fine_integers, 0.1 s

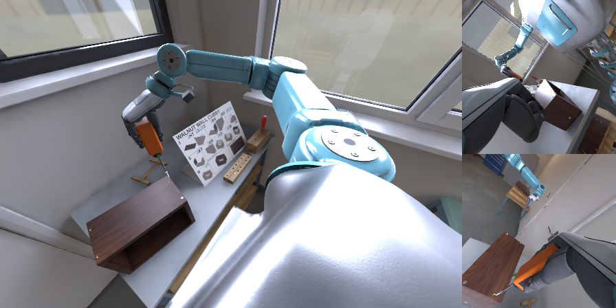R 467 -225 1186, 6 12 -99, 42 90 14, 38, tips 12 12 128, 23 66 129, 3 64 135. L 482 246 1088, 9 -36 -93, 32 89 -32, 0, tips 21 -44 81, 17 -48 124, 6 -43 74. Base. Head -57 46. Camera 80 -68 1476, 38 -59 -71, -84 -54 0
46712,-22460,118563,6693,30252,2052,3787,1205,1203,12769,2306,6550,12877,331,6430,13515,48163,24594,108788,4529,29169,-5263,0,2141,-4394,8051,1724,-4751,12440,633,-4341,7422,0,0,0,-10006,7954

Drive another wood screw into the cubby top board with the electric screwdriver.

46853,-22130,117163,6588,30291,2033,2312,1199,2836,12764,2159,5627,12731,381,5141,13112,48119,24560,108807,4529,29165,-5269,0,2202,-4450,8086,1710,-4731,12470,656,-4373,7423,-2,-2,2,-9988,7957
